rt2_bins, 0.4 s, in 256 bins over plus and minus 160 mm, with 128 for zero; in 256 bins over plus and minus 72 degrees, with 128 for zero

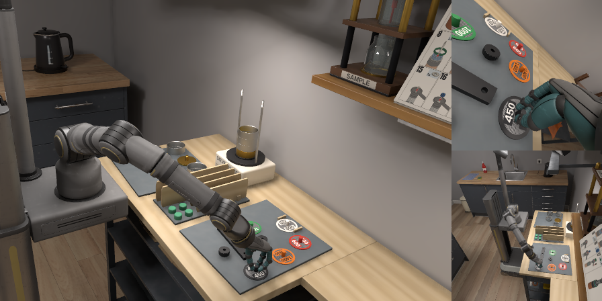R 385 -483 867, 0 -1 -100, 93 -37 0, 6, tips 13 28 105, 21 46 106, 6 48 106. Base. Camera -255 -1155 1663, 54 72 -44, 82 -56 8

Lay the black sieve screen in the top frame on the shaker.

0 129 131 140 128 128 128 255 129 137 125 127 126 126 127 124 126 128 128 128
